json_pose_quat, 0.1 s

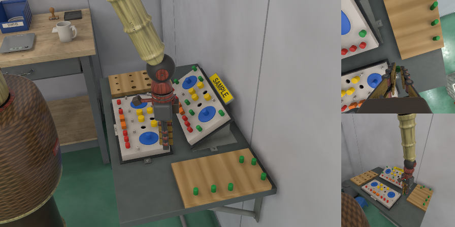R 548 27 98, 0 0 -100, -9 -100 0, 13. Base. Camera 547 -825 848, 2 80 -60, 100 -6 -4
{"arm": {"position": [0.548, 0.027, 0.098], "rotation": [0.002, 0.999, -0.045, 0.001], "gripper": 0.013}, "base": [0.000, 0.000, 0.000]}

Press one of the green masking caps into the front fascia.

{"arm": {"position": [0.506, 0.048, 0.099], "rotation": [0.001, 0.999, -0.045, -0.003], "gripper": 0.000}}
